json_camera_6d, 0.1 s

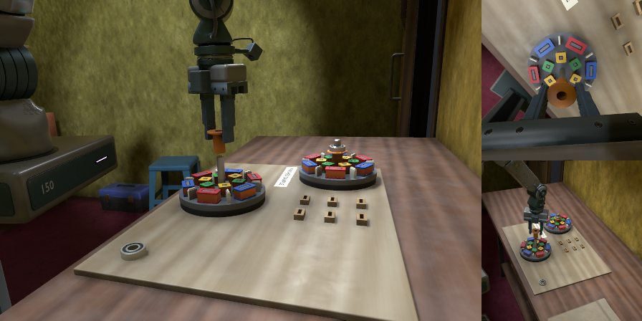R -39 -47 623, 4 97 25, 68 16 -72, 40. Camera 1042, -5 -97 -25
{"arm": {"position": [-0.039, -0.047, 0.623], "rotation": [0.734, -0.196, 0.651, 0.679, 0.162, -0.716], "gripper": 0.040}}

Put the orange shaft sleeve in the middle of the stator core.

{"arm": {"position": [-0.039, -0.039, 0.625], "rotation": [0.733, -0.197, 0.651, 0.679, 0.161, -0.716], "gripper": 0.001}}
